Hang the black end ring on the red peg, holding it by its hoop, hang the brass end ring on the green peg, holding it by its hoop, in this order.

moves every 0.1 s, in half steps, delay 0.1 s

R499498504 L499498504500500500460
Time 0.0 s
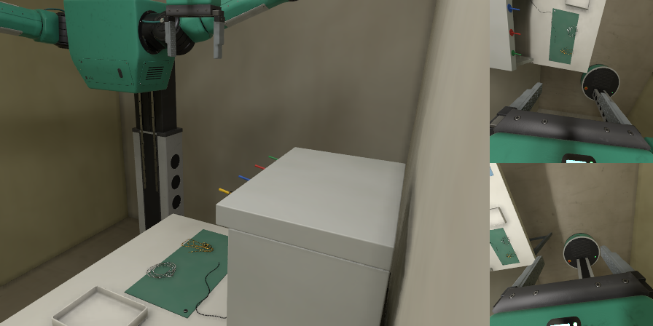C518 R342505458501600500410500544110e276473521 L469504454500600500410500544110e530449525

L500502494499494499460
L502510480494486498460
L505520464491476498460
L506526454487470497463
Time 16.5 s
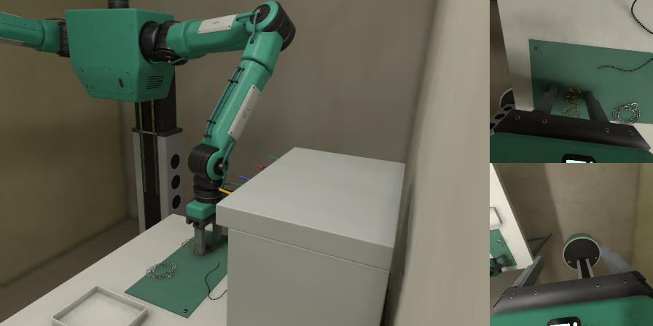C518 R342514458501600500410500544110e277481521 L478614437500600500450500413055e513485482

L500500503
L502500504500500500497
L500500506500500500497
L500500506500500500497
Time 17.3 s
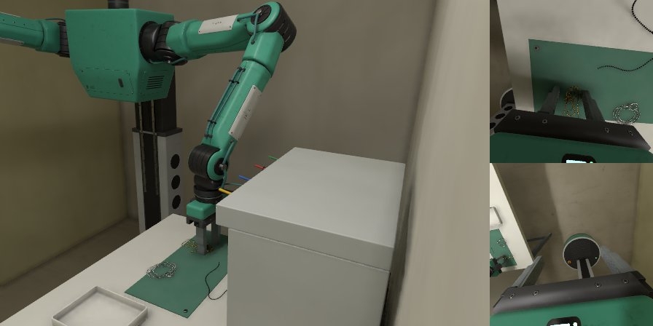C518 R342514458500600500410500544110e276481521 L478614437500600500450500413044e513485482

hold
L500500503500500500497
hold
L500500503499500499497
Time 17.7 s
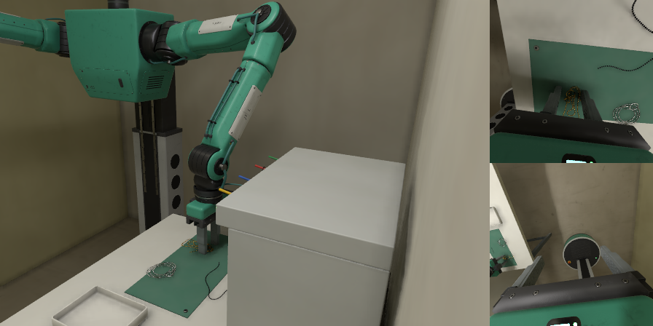C518 R342514458500600500410500544110e276481521 L478614437500600501450500414038e513485482

hold
L500500503500500500497
hold
L500500503500500500497
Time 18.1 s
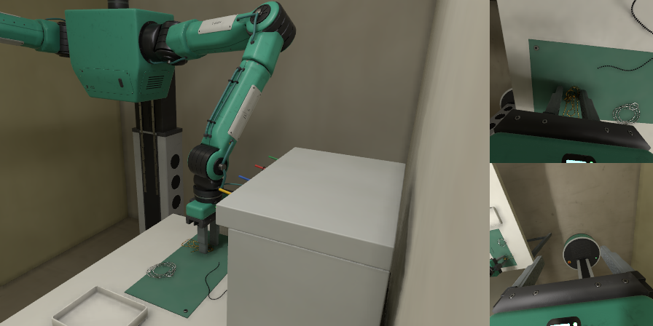C518 R342514458500600500410500544110e276481521 L478614437500600500450500414032e513485482

hold
L500500503500500500497
hold
L502500504499498499497
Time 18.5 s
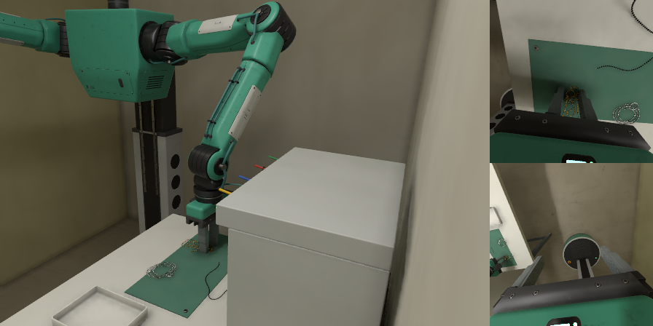C518 R342514458500600500410500544110e276481521 L478614437500600500450500414028e513485482

hold
L500500503500500500497
hold
L500500503500500500497
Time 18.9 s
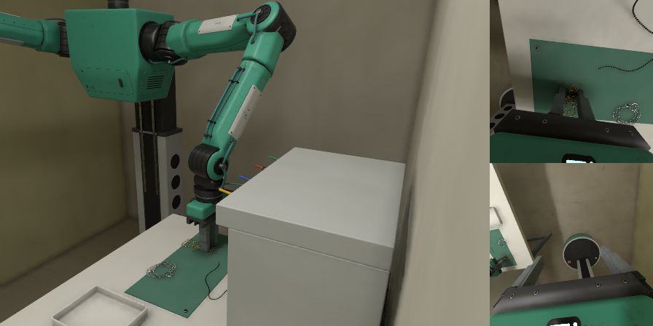C518 R342514458500600500410500544110e276481521 L478614437500600500450500413021e514485483

hold
L500500503499500499497
hold
L500500503500500500497
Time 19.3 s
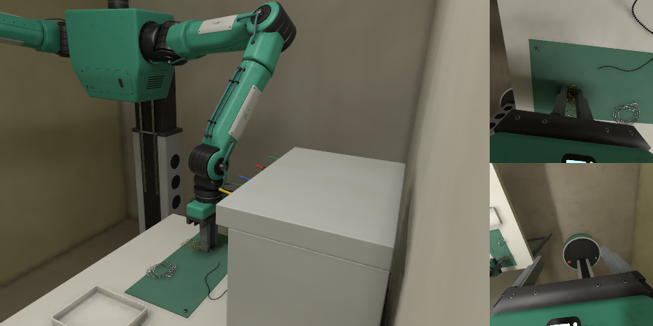C518 R342514458501600500410500544110e276481521 L478614437500600500450500413017e513485482

hold
L500500503500500500497
L500500503500500500497
L500500503499500499497
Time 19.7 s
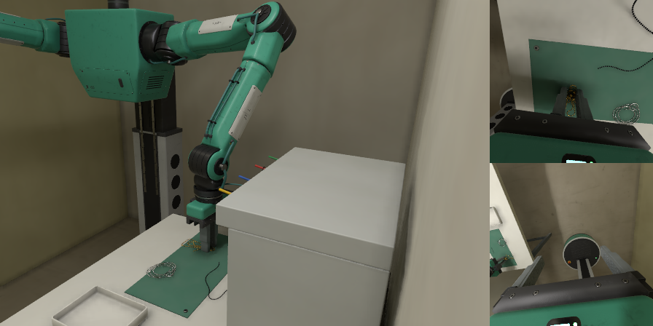C518 R342514458500600500410500544110e276481521 L478614437500600500450500413017e514485482

L500500503499500499497
L500500503500500500497
L500500503500500500497
L500498503500500500495
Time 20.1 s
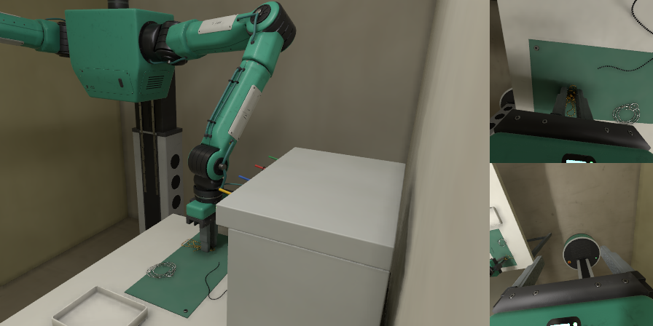C518 R342514458500600500410500544110e276481521 L478614437500600500450500413017e513485482

L500490503
L500480503499500499500
L500464503497500495500
L503450503495498490500e508474515
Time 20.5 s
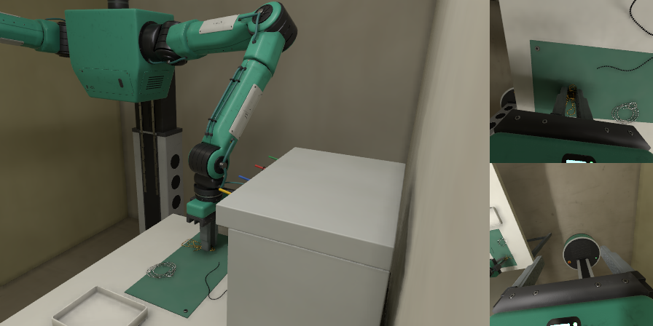C518 R342514458500600500410500544110e276481521 L479612437500600500450500413017e515485484

L510438501490498484500
L515430498489498477500
L521428497487498472500
L524430497485498471500
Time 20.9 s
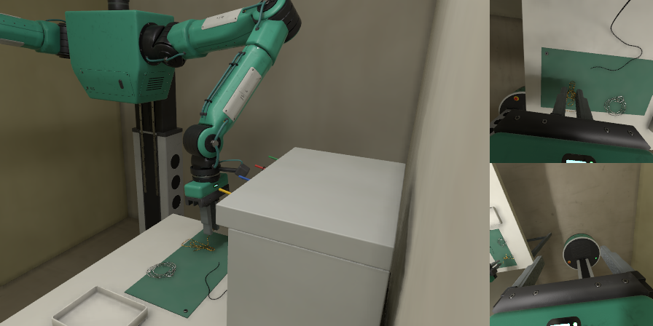C518 R342514458500600500410500544110e276482521 L480600436511599494451500413017e517478488

L527430497484496470500
L528430498485496468500e468438491
L530428497485498468500e467438492
L530424497484498470500e469444496
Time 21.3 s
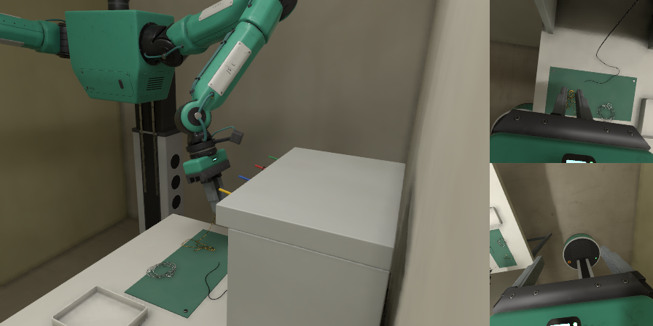C518 R342514458500600500410500544110e277482521 L487583435536592482453501412017e511461488

L534422498484498470500
L537420498485498471500
L538418496485496471500e469448505
L539420495484496470500
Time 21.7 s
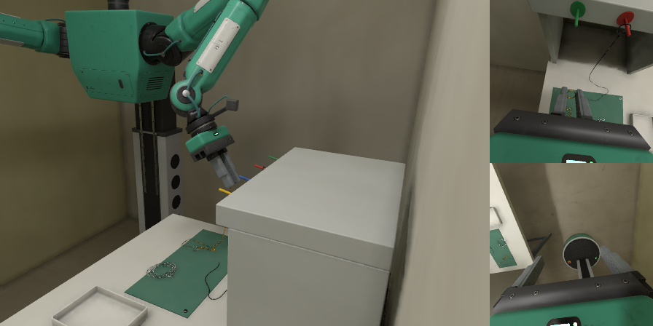C518 R342514458500600500410500544110e277482521 L495567434555579473455500411017e505449490

L542430492484498470500
L542444489487498472500
L539460486490498478500e480488490
L532476488492498485500e484496488
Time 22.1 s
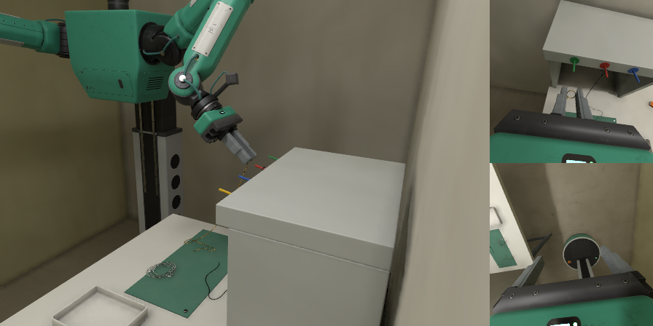C518 R342514458501600500410500544110e277482521 L504553431570562466457500410017e501443491

L518488495
L504494501498500496500
hold
hold
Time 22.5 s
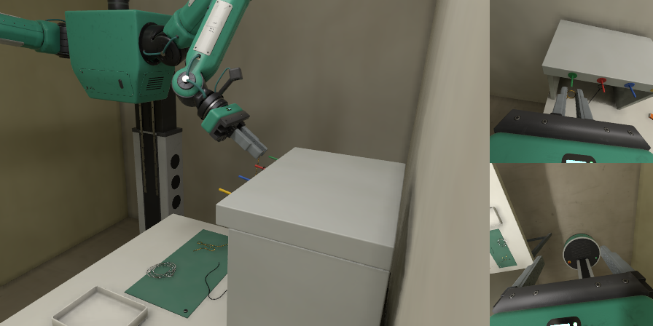C518 R342514458500600500410500544110e277482521 L508551430574557465457500410017e500442490

hold
L500498503
hold
hold
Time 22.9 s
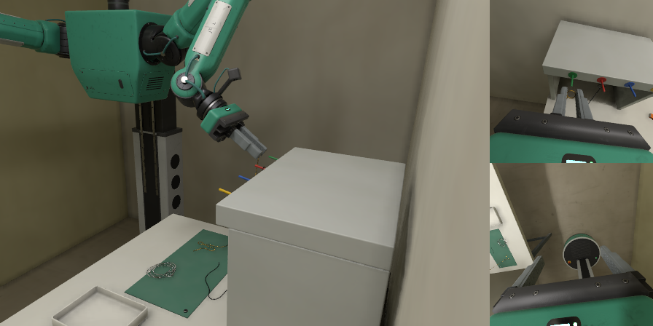C518 R342514458500600500410500544110e277482521 L508551430574557465457500410017e500443490

hold
hold
hold
hold
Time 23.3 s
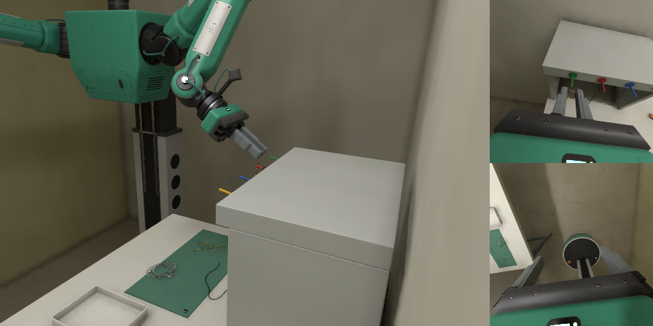C518 R342514458500600500410500544110e277482521 L508551430574557465457500410017e500442490

hold
hold
hold
hold
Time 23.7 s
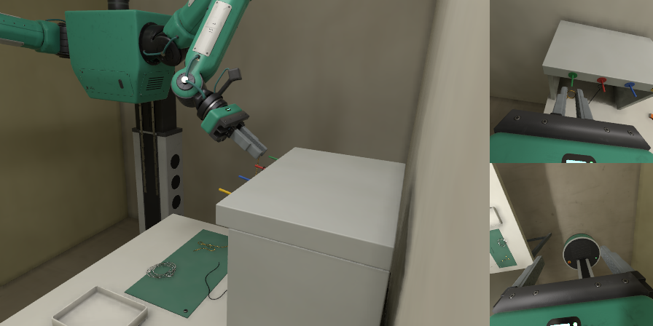C518 R342514458500600500410500544110e277482521 L508551430574557465457500410017e500443490

hold
L513498498
L526500491499500501500
L532502488
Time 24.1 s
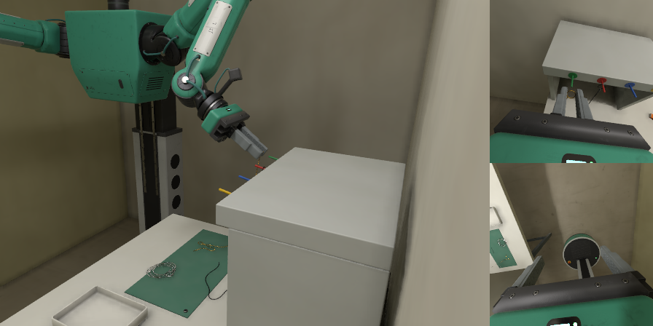C518 R342514458501600500410500544110e277482521 L510551429574557465457500410017e501443491

L531504490e505508497
L524504491
L514504496
L506504500
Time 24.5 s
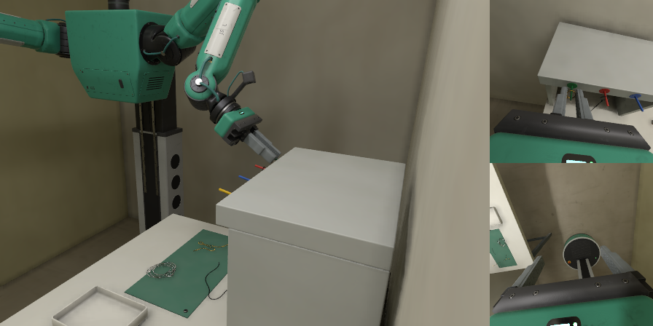C518 R342514458500600500410500544110e277482521 L515553426574558465457500410017e502444491

hold
hold
hold
L499496504500500500513
hold
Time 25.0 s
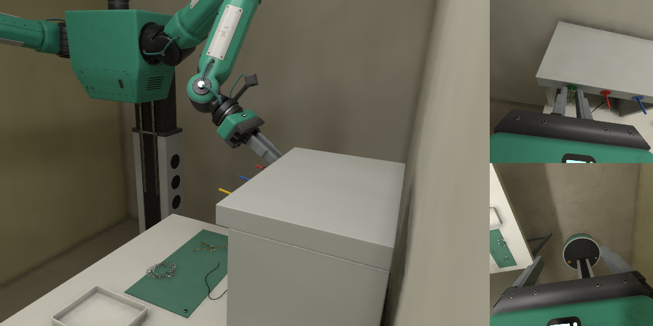C518 R342514458500600500410500544110e276482521 L516554426574558465457500410017e503445491

hold
hold
L491494508
L477488514
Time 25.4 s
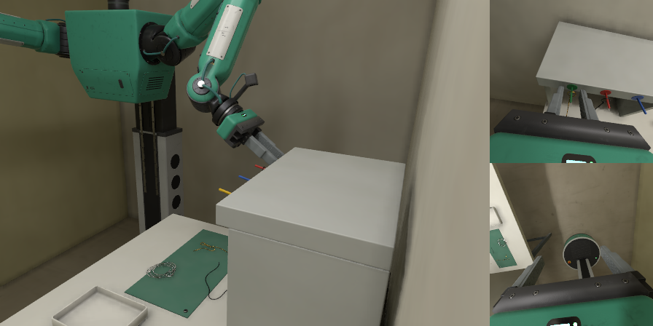C518 R342514458500600500410500544110e277482521 L516553426574558465457500410030e503445491

L458480524500500500540e484488497
L441474531500500500540e478482494
L431472533500500500540e477482493
L433472534500500500525e483488495
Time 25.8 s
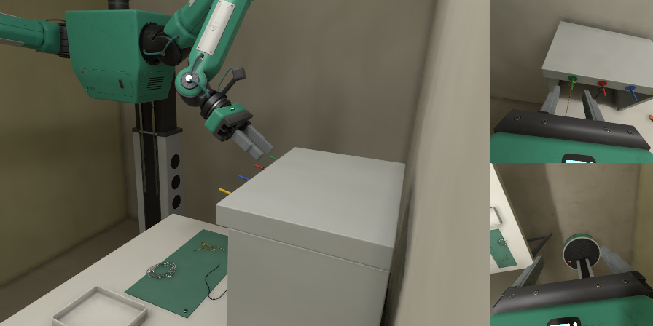C518 R342514458500600500410500544110e276482521 L506549431574558465457500410066e499440491

L444476530e509508502
L462482522e519516503
L480490514e507512498
hold
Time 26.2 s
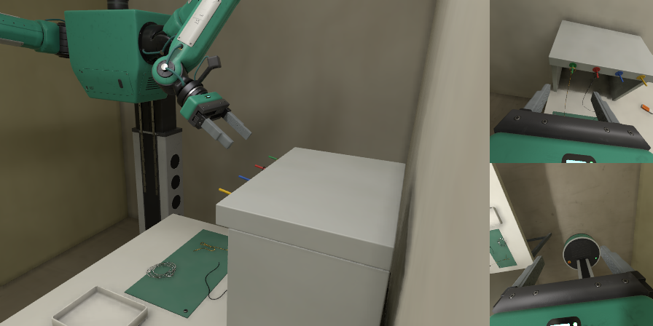C518 R342514458500600500410500544110e277482521 L495545436573558465457500410080e501441492

hold
hold
hold
hold
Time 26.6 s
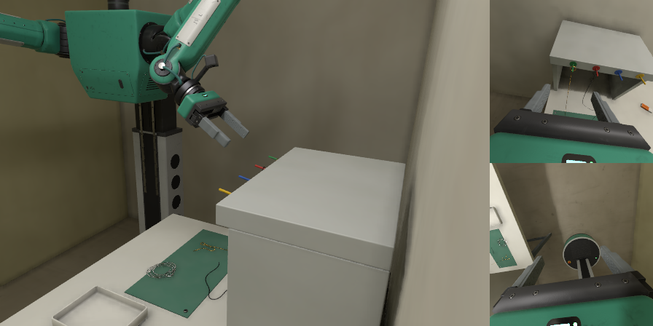C518 R342514458501600500410500544110e277482521 L495545436574558465457500410080e500441492

hold
hold
hold
hold
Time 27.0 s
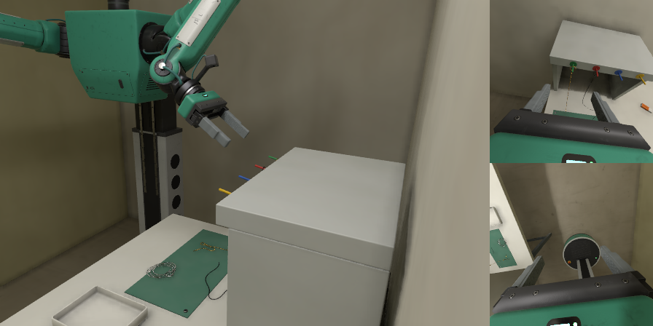C518 R342514458500600500410500544110e277482521 L495545436574558465457500410080e500441492

hold
hold
hold
hold
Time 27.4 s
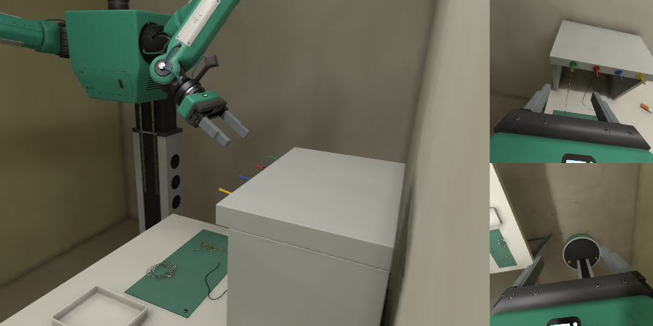C518 R342514458500600500410500544110e277482521 L495545436574558465457500410080e500441492

hold
hold
hold
hold
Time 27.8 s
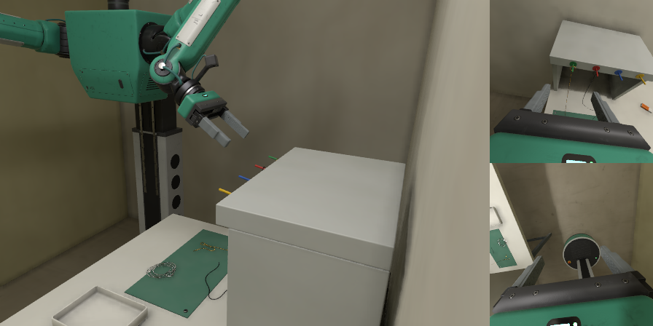C518 R342514458500600500410500544110e277482521 L495545436574558465457500410080e500441492

hold
hold
hold
hold
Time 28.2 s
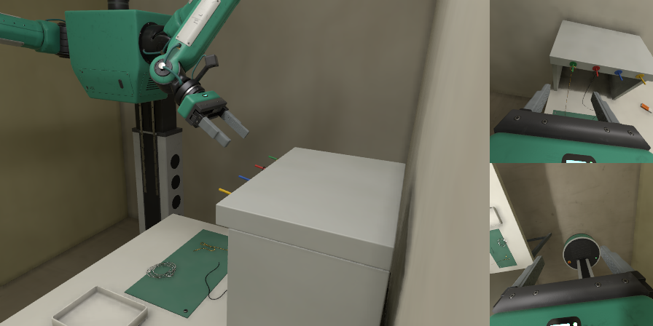C518 R342514458500600500410500544110e277482521 L495545436574558465457500410080e500441492

done
